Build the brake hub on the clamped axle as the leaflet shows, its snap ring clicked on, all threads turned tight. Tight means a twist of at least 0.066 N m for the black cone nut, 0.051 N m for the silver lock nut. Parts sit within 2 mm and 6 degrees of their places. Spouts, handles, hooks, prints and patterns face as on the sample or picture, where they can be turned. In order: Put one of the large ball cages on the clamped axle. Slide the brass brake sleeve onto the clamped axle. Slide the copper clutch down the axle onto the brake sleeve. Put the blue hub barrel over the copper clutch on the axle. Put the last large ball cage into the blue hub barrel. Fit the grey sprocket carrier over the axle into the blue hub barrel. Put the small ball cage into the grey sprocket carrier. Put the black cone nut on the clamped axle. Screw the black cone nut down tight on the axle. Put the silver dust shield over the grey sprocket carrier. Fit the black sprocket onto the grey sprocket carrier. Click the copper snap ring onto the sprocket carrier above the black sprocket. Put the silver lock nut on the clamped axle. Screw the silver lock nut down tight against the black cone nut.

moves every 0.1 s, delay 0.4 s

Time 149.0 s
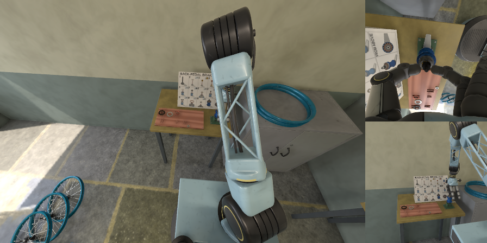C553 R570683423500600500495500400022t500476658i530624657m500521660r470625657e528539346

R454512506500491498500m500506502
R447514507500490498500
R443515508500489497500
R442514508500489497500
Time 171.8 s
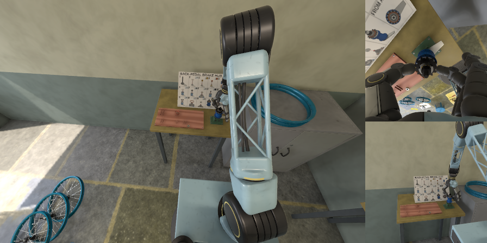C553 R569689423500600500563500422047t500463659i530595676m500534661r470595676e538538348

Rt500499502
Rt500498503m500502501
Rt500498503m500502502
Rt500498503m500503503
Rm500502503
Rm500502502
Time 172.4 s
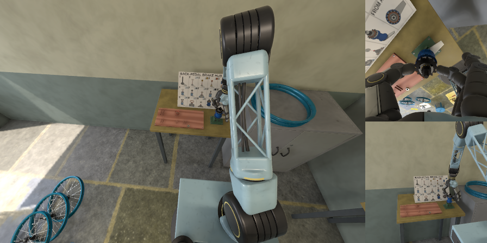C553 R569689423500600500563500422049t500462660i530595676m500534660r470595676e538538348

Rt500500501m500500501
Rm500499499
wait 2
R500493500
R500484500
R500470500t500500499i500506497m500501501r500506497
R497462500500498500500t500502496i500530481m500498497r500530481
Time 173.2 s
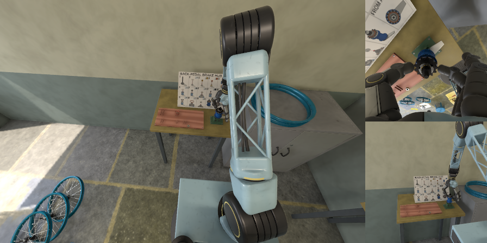C553 R569689423500600500563500422054t500460664i530595676m500537663r470595676e538538348

R487463502500495500500t500505494m500494497
R475470505500491500500t500505495i500521485r500521485
R460484509500485500500
R450495511500481500500m500498500
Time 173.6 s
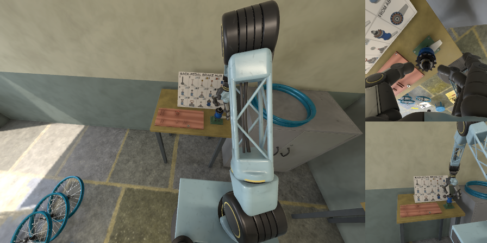C553 R569681423500600500563500423054t500460664i530598675m500537663r470598675e538535344

R445505511500479500500t500501500
R444509512500479500500t500502501
R444512512500479500500t500500501i500498501m500495499r500499500
R444512512500479500500t500501500i500500499m500499500r500500499
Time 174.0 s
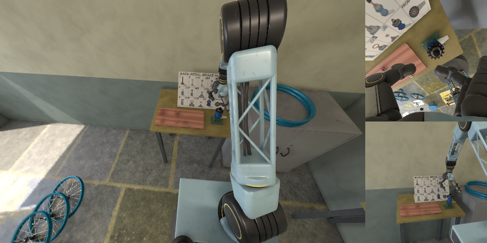C553 R558671426500600500575500433043t500465658i530624657m500532660r470624657e535530338

R444512512500479500500t500501500i500501499m500501500r500501499
R445512512501480500500i500502499
R444512512501480501500
R444512511501479501500
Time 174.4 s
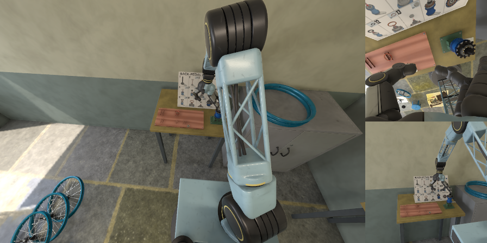C553 R533675431500600500592500461039t500466658i530623658m500529660r470623658e526534340

R445516511500479501500
R447523511500480501500
R455533510500483500500
R465540508501487500500
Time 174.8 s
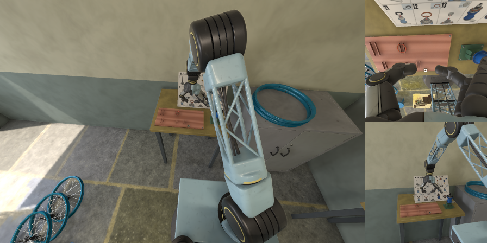C553 R513680435500600500599500485041t500467658i530626656m500531660r470625656e520539343

R478543504501492501500
R491540502
R499530501
R501519500
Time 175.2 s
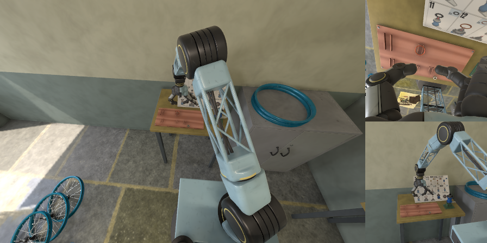C553 R493690439501600499599499512041t500467658i530625657m500531660r470625657e512548349

R500509500
hold
hold
hold
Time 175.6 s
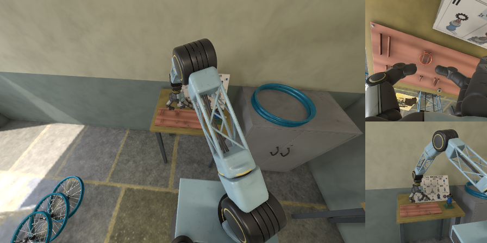C553 R489705440500600500599500517041t500467658i530625657m500531660r470625657e508558355

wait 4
R500506499
R500512499
R500519499
R500520500
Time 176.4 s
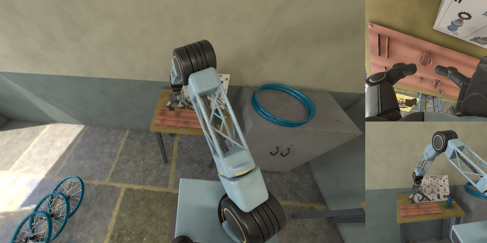C553 R489706440500600500599500516041t500467658i530625657m500531660r470625657e508559356

R501518500
R500511500
R501505500
hold
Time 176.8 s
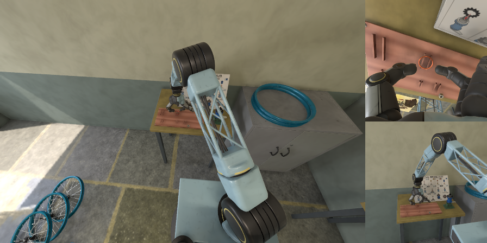C553 R489711440500600500599500517041t500467658i530625657m500531660r470625657e508561358

hold
R500500500t500503500m500498500
Rt500506500m500495500
hold
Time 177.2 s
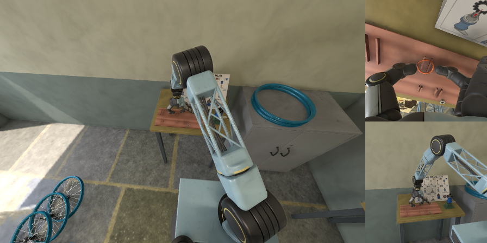C553 R489715440500600500599500517041t500467658i530625657m500531660r470625657e507565359

Rt500504500m500495500
Rt500498500m500499500
Rt500500499i500499501m500497499r500498502
Rt500501498i500494505m500495498r500493506
Rt500503498i500491507m500495498
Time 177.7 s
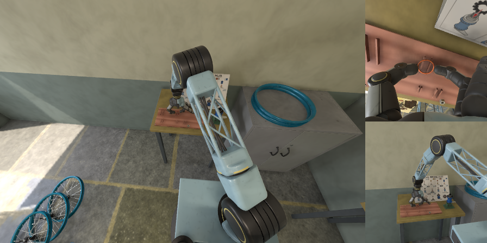C553 R489715440500600500599500517033t500471658i530625657m500527660r470625657e507565359

Ri500492507r500493506
Ri500492506m500495498r500492506
Ri500492506r500492506
hold
R500496500i500494504r500494504
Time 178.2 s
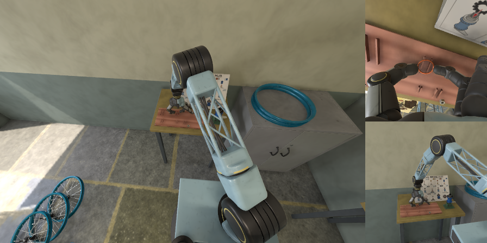C553 R489715440500600500599500517033t500470658i530619661m500526660r470620661e507565360

R500490500
R503480499
R507470498t500503499i500497501r500497502
R517462496
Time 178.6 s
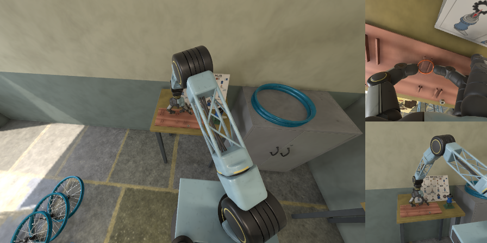C553 R489715440500600500599500517033t500470658i530611668m500526660r470612667e507565360

R529459494500501500500i500497501r500498501
R540462491i500495502
R547466490499502500500
R550471489r500498501
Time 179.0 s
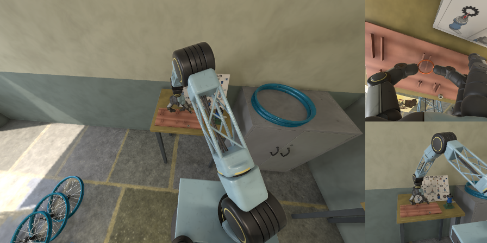C553 R490709440500600500599500516033t500470658i530606671m500526660r470607670e509560357

R551473490499502499500
R551474489
R551473489500502500500r500498501e530477486
R552474489500502500500
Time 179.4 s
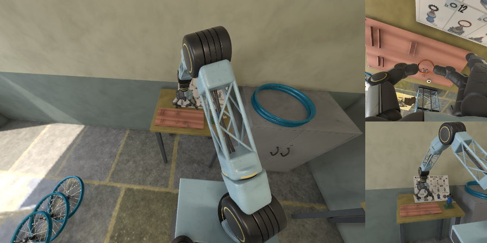C553 R507692436499600501599501514033t500470658i530600673m500526660r470605671e520544349

R553474489
R551474489499502500500m500494498r500498501
R551474489
R552476489499502500500
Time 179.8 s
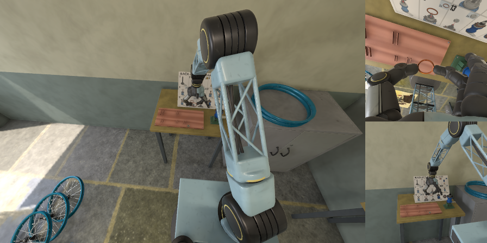C553 R525683432500600501599500513033t500470658i530600673m500526660r470603672e529537345

R553479488500502499500
R549488490
R542500491
R530515493499501500500
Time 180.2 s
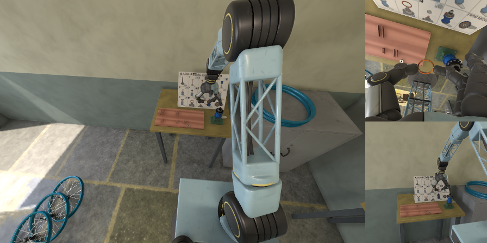C553 R545672428499600500599501510033t500470658i530600673m500526660r470601673e539529338

R518527497
R508528499
R502523500
R500512500
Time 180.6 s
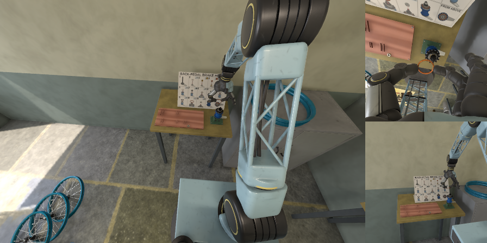C553 R565667424500600501600500508033t500470658i530600673m500526660r470601674e547526335

R500505499
hold
hold
hold
